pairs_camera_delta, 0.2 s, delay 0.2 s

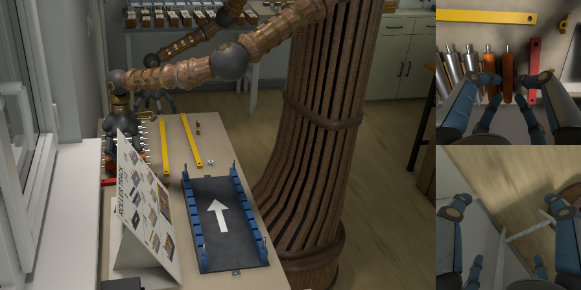R -322 -155 2374, -3 86 51, 44 47 -76, 195, tips 0 -110 179, 109 0 179, 0 109 179, -109 0 179. L -335 35 1679, -3 86 52, 82 32 -47, 46, tips 0 33 178, 34 0 178, 0 -33 178, -34 0 178. Base. Camera 1753, 3 -86 -51

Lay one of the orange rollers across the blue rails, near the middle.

R: position x=+0 y=+0 z=+0 rotation rx=+0.0 ry=+0.0 rz=+0.1 index index_x=+0 index_y=+0 index_z=+0 middle middle_x=+0 middle_y=+0 middle_z=+0 ring ring_x=+0 ring_y=+0 ring_z=+0 | L: position x=-1 y=+25 z=+15 grip=-8 thumb thumb_x=+0 thumb_y=-1 thumb_z=+1 index index_x=-2 index_y=+0 index_z=+1 middle middle_x=+1 middle_y=+1 middle_z=+0 ring ring_x=+2 ring_y=+0 ring_z=+1 | base forward=+0 left=+0 turn_left=+0.0
